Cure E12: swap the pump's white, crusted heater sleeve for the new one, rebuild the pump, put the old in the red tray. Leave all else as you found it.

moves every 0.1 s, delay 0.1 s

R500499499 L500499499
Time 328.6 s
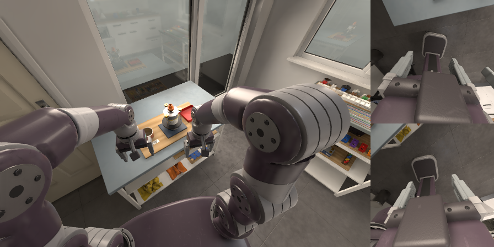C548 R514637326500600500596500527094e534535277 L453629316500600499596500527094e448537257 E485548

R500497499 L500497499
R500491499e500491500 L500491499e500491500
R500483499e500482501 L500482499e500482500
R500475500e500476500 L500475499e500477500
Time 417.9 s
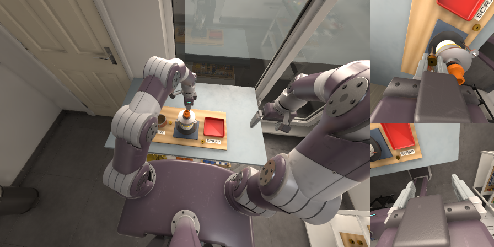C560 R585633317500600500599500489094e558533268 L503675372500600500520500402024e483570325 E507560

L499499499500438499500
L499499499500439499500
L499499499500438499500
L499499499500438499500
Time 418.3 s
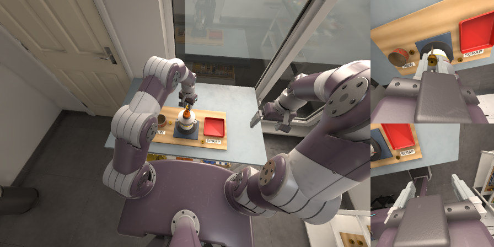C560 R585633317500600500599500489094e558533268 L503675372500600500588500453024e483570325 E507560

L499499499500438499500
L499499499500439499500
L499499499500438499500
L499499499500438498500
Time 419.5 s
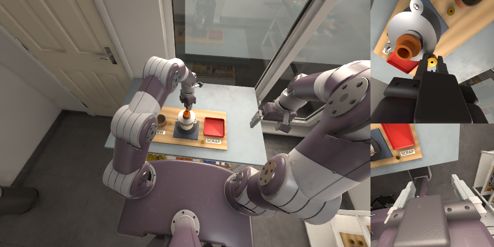C560 R584633317500600500599500489094e558533268 L503675372500600500443500582024e483570325 E507560

L499499499500475500500
hold
hold
hold
L499499499500500500510
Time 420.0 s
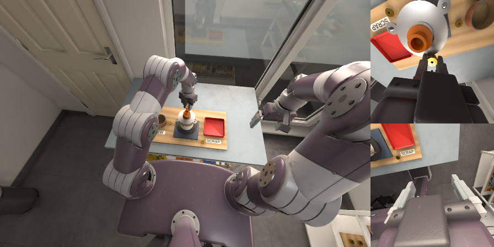C560 R585633317500600500599500489094e558534268 L503675372500600500420500559024e483570326 E507560

L499499499500500500509
hold
hold
L499500499500513500500
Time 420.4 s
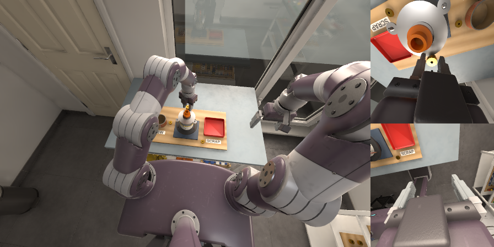C560 R585633317500600500599500489094e558534268 L503675372500600500420500559033e483570326 E507560

L499500499501537500500
L499499499501555500500
L500498498500561500500
L499499499500562500500
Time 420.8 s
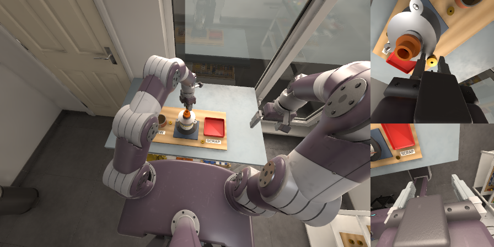C560 R585633317500600500599500489094e558534268 L503675372500600500463500593033e483570326 E507560

L499500499500562500500
L499499499500562501500
L500499499501562501500
L500499499501562500500
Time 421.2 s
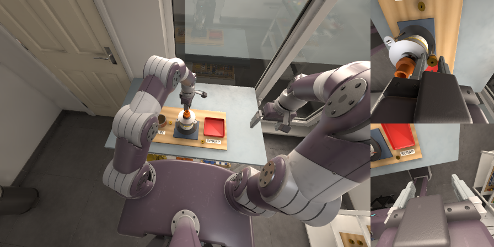C560 R585633317500600500599500489094e558534268 L503675372500600500548500588033e483570326 E507560

L499499499500562500500
L499499499500562501500
L499499499500561501500
L499499499500561500500
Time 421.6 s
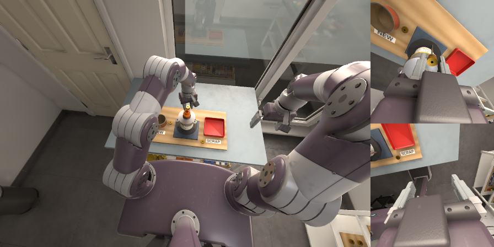C560 R585633317500600500599500489094e558534268 L503675372500600500598500518033e483570326 E507560

L499499499500562500500
L499499499501562500500
L499499499501562501500
L499499499501562501500
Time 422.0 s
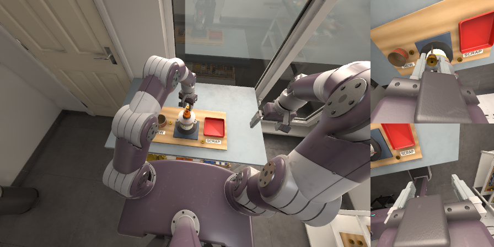C560 R585633317500600500599500489094e558534268 L503675372500600500576500435033e483570325 E507560

L500499499500562501500
L499499499500562500500
L499500499500562500500
L499500499501562500500
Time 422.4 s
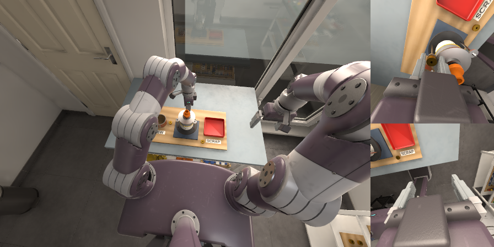C560 R585633317500600500599500489094e558534268 L503675372500600500498500400033e483570325 E507560

L499499499501562501500
L499498499501562501500
L500499499500562500500
L500499499500561500500
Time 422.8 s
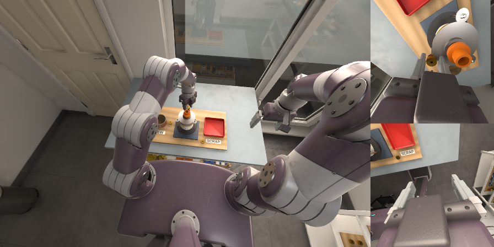C560 R585633317500600500599500489094e558534268 L503675372500600500421500438033e483570325 E507560

L499499500501562500500
L499499500501549500467
L499499499500525500500
hold
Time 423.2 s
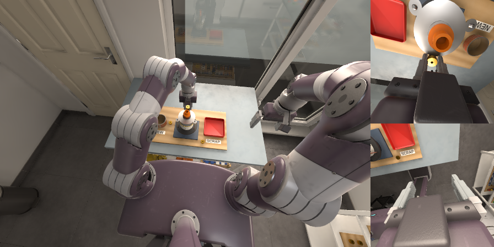C560 R585633317500600500599500489094e558534268 L503675372500600500400500509024e483570325 E507560

hold
L499499499500486500500
L499499499500463500500
L499499499500445500500
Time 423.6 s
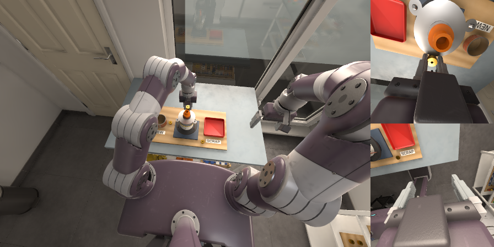C560 R585633317500600500599500489094e558534268 L503675372500600500400500498024e483570325 E507560

L499499499500439500500
L499499499500439499500
L499499499500438499500
L499499499500438499500
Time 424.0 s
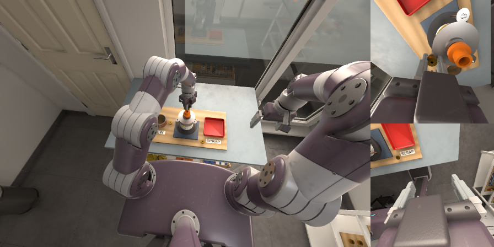C560 R585633317500600500599500489094e558534268 L503675372500600500436500423024e483570325 E507560

L499499499500438499500
L499499499500438499500
L499499499500438499500
L499499499500438499500
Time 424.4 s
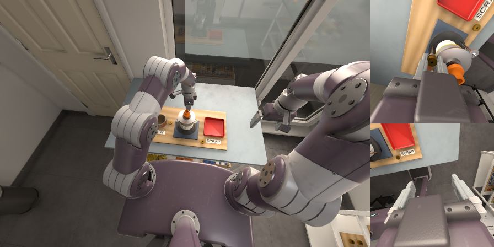C560 R585633317500600500599500489094e558534268 L503675372500600500520500402024e483570325 E507560

L499499499500438499500
L499499499500438499500
L499499499500438499500
L499499499500438499500
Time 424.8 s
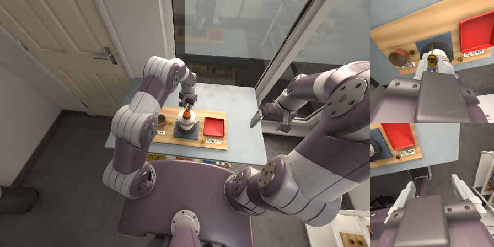C560 R585633317500600500599500489094e558534268 L503675372499600500588501453024e483570325 E507560

L499499499500438499500
L499499499500438498500
L499499499500438498500
L499499499500438498500
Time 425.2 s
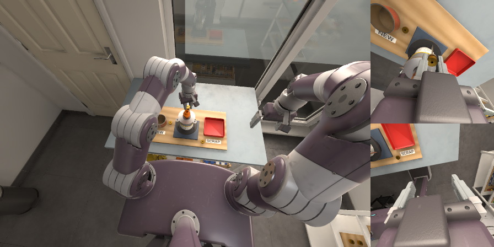C560 R585633317500600500599500489094e558534268 L503675372499600500592501539024e483570325 E507560

L499499499500438499500
L499499499500438499500
L499499499500438499500
L499499499500438499500
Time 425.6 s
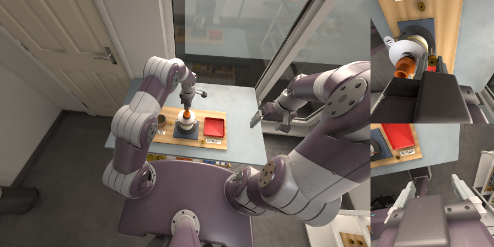C560 R585633317500600500599500489094e558534268 L503675372500600499528501596024e483570325 E507560

L499499499500438499500
L499499499500438499500
L499499499500438499500
L499499499500451500500
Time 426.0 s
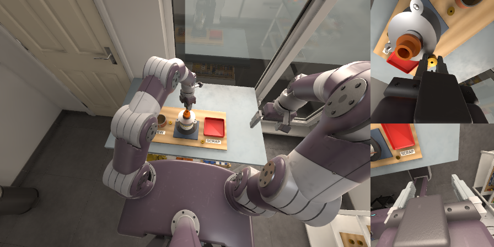C560 R585633317500600500599500489094e558534268 L503675372500600500443500582024e483570325 E507560

L499499499500475500500
L499499499500493500500
hold
hold
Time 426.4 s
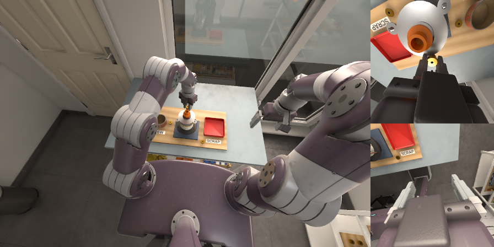C560 R585633317500600500599500489094e558534268 L503675372500600500419500559024e483570325 E507560

L499499499500500500510
L499499499500500500509
hold
hold
L500499499500513500500
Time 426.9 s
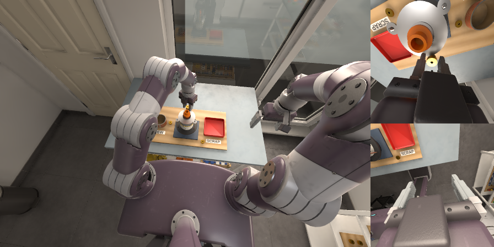C560 R585633317500600500599500489094e558534268 L503675372500600500419500559033e483570325 E507560

L500499499501537500500
L499499499501555500500
L499499499500561500500
L499499499500562501500
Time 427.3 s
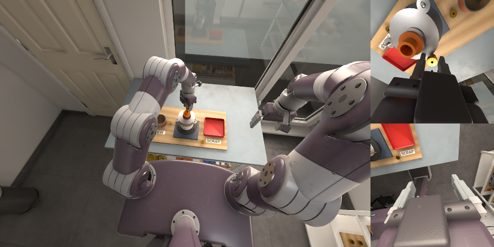C560 R585633317500600500599500489094e558534268 L503675372500600500453500588033e483570325 E507560

L499499499500562501500
L499499499500562500500
L499499499500562500500
L499500499501562500500
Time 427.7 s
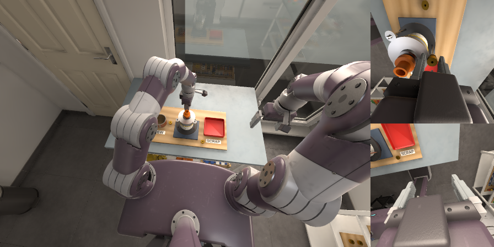C560 R585633317500600500599500489094e558534268 L503675372500600500538500592033e483570325 E507560

L499500499501561500500
L499499499500562501500
L499498499500562501500
L500499499500562500500
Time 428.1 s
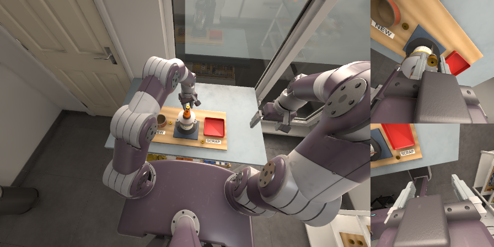C560 R585633317500600500599500489094e558534268 L503675372500600500596500529033e483570325 E507560

L500499499500561500500
L499499499501562501500
L499499499501562501500
L499499499500562501500
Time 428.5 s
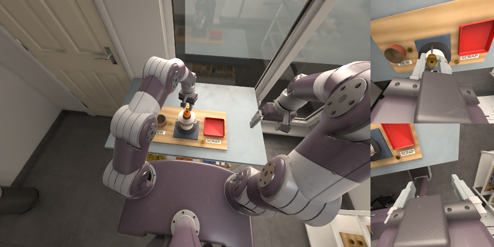C560 R585633317500600500599500489094e558534268 L503675372500600500583500444033e483570325 E507560

L499499499500561500500
L499500499500562500500
L499500499501562500500
Re500501501 L499499499501562501500e502498502
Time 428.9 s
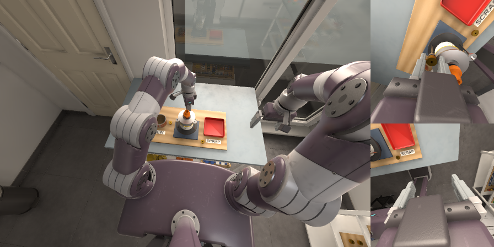C560 R585633317500600500599500489094e558534268 L503675372500600500509500400033e483570325 E507560

L499499499501562501500
L500499499500561501500
L500499499500561500500
L499499499500562500500
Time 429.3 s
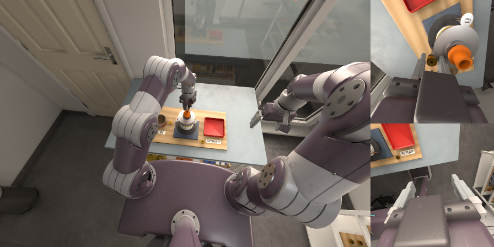C560 R585633317500600500599500489094e558534268 L503675372500600500429500430033e483570326 E507560

L499499499501562500500
L499499499501549500467
L499499499500525500500
hold
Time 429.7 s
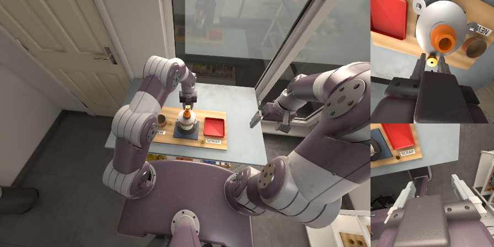C560 R585633317500600500599500489094e558534268 L503675372500600500400500505025e483570325 E507560

hold
L499499499500486500500
L499499499500463500500
L499499499500445500500
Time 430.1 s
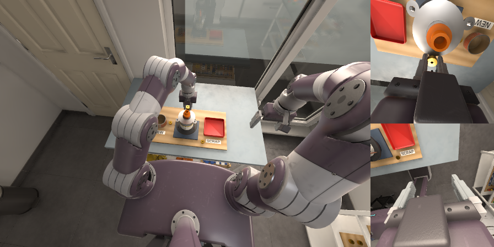C560 R585633317500600500599500489094e558534268 L503675372500600500400500505024e483570326 E507560

L499499499500439499500
L499499499500439499500
L499499499500438499500
L499499499500438499500
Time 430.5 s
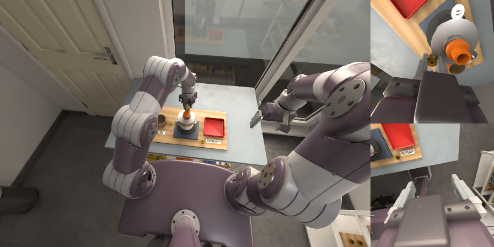C560 R584633317500600500599500489094e558534268 L503675372500600500428500430024e483570325 E507560

L499499499500438499500
L499499499500438499500
L499499499500438499500
L499499499500438499500
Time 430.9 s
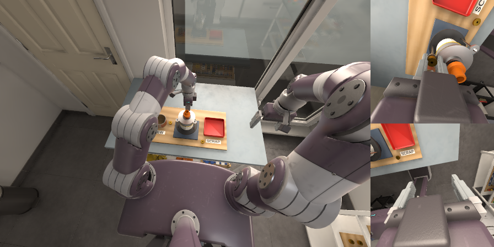C560 R585633317500600500599500489094e558534268 L503675372500600500509500400024e483570325 E507560

L499499498500438499500
L499499498499438499500
L499499498499438499500
L499499498499438499500
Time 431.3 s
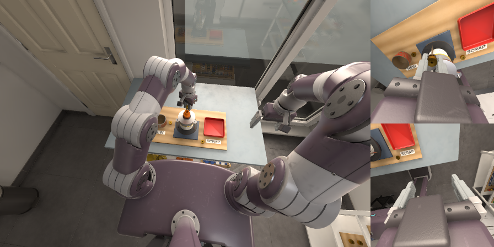C560 R585633317500600500599500489094e558534268 L503675372500600500583500444024e483570325 E507560

L499499498500438499500
L499499498500438499500
L499499498500438499500
L499499498500439498500
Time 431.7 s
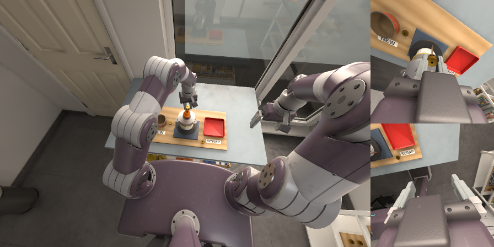C560 R585633317500600500599500489094e558534268 L503675372499600500596501529024e483570325 E507560

L500499498500439498500
L500499498500438499500
L500499498500438499500
L500499499500438499500
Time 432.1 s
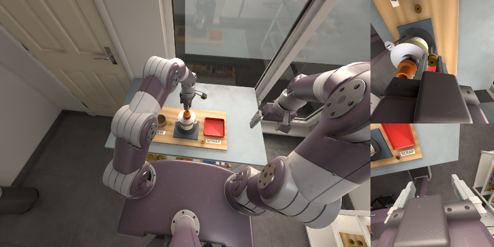C560 R585633317500600500599500489094e558534268 L503675372499600500539501592024e483570325 E507560

L500499499500438499500
L500499499500438499500
L500499499500438499500
L499498499500451500500
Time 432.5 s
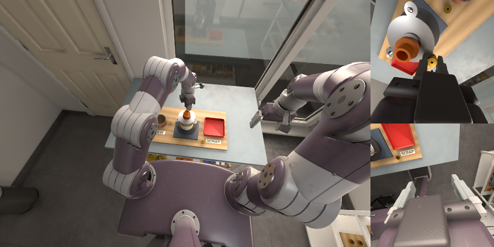C560 R585633317500600500599500489094e558534268 L503675372500600500453500588024e483570325 E507560

L499495499500475500500
L499494499
hold
hold
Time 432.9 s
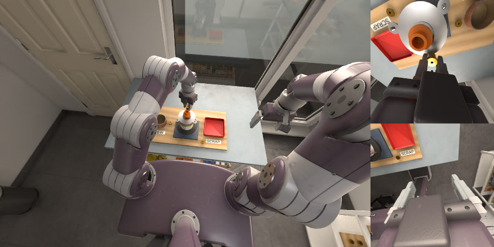C560 R585633317500600500599500489094e558534268 L503674372500600500419500559024e483569325 E507560

hold
L496487499500509500500
L492476500500520500500
L485476500501535500500
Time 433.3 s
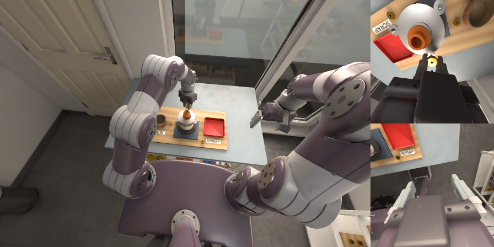C560 R585633317500600499599500489094e558534268 L502671372500600500425500566024e482568324 E507560

L481485500500548500500
L478492499500555501500
L478496499500557501500
L479500498500558501500
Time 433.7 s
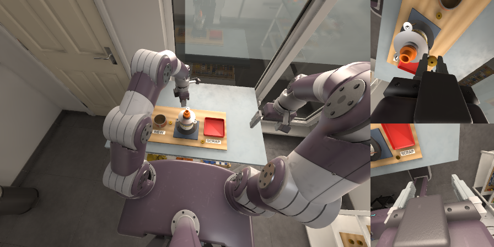C560 R585633317500600500599500489094e558534268 L495665372500600500484500599024e477563322 E507560

L480502496500558501500
L481504494501558501500
L481504493500558500500
L482505493500558500500
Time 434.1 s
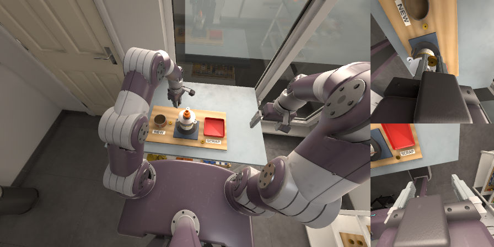C560 R585633317500600500599500489094e558534268 L487667371500600500562500579024e473561322 E507560

L482507491500558501500
L483508491501557501500
L484509489500557501500
L485511487500557501500
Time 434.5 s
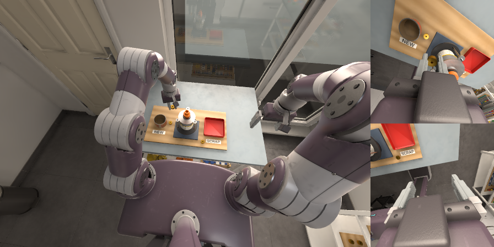C560 R585633317500600500599500489094e558534268 L480670368500600500600500509024e470561322 E507560

L485512486500558501500
L486514485500558501500
Re500501500 L486515485501557501500e495501504
L487519483501557501500
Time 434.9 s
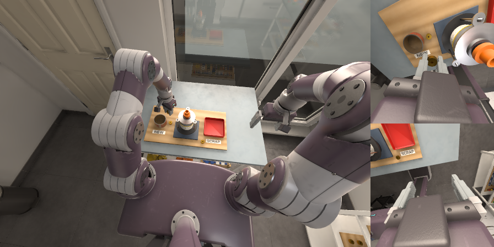C560 R585633317500600500599500489094e558534268 L474676362500600500574500433024e467562322 E507560

L488523482500555501500
L490533483500548501500
L492543487500539500500
L495554493500523500500
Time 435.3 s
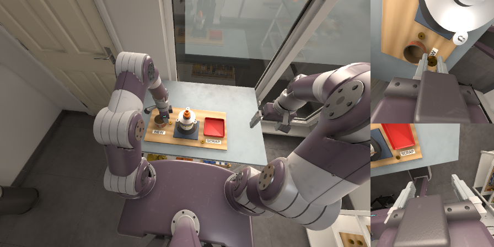C560 R585633317500600500599500489094e558534268 L470688356500600500510500400024e465566325 E507560

L498560497
L500555498501501500500
L500545499
L500531499
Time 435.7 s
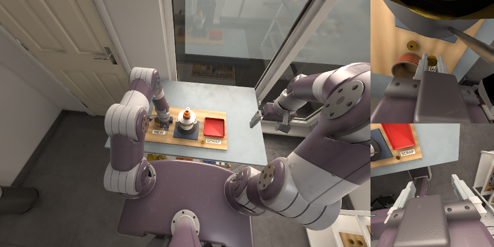C560 R585634317500600500599500489094e558534268 L469711354500600499496499400024e466584333 E507560

L500520499
L500509500
hold
L500502500
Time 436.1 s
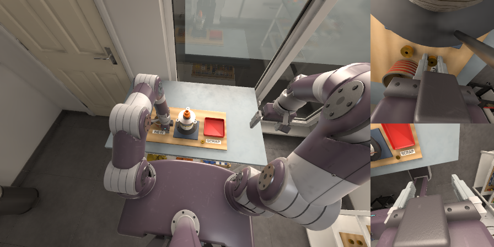C560 R585633317500600500599500489094e558534268 L469718355500600500496500400024e466593336 E507560

hold
L500502500500500500510
L500502500500500500509
hold
